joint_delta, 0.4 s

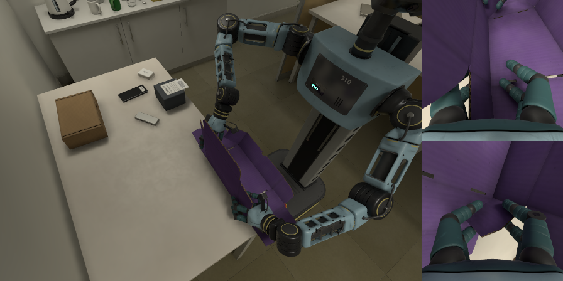R joints 92 55 -112 116 53 -45 56, 526 -149 845, 52 25 -81, 76 30 58, 31, tips 19 -24 131, 19 24 132, -19 23 132, -19 -23 131. L joints 36 26 -26 69 91 -81 -2, 547 103 832, 3 -85 -53, -97 10 -21, 42, tips 19 30 131, 19 -29 131, -19 -30 131, -19 20 129. Torso joints 641. Base. Camera 826 298 1618, -34 -49 -80, -84 54 3

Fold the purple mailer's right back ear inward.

R526475502510639438414469t500524491i500465485m500466485r500534486 L490497498494497506487484t500500500i500505499m500500500r500539502 T499 B500500500
